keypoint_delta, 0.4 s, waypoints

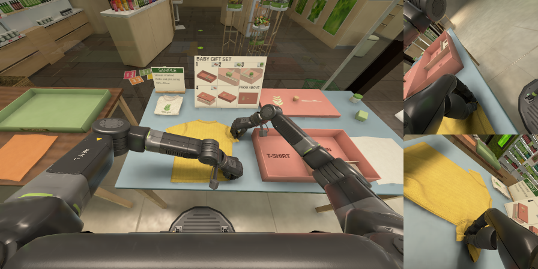R 191 597 437, 0 100 1, -95 -1 30, 0, tips 17 41 126, 21 53 126, 7 52 127, -13 47 122, -28 49 109. L 127 599 209, 0 100 0, -100 -1 5, 0, tips 14 -39 124, 19 -52 125, 3 -49 126, -13 -47 122, -28 -49 109. Base. Head 0 52. Camera 615, 0 80 60, 100 0 0

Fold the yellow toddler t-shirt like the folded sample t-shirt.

R490489501504499500504500499t502537482i498478490m498487493r500501500l500500500 L496498501503500500503499500t505468485i500517493m501511494r500500500l500499500 B500500500
